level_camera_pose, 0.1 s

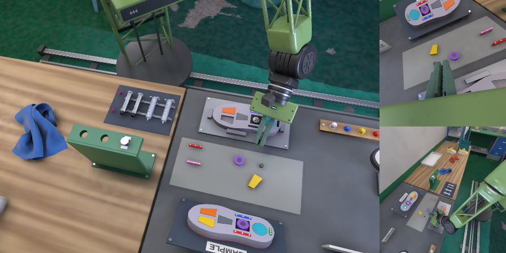R 152 665 257, -34 56 -75, -91 0 42, 5. Base. Camera 723, -5 90 43, 100 5 0
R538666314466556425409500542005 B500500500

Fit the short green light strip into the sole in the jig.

R547666323473557422405500533000
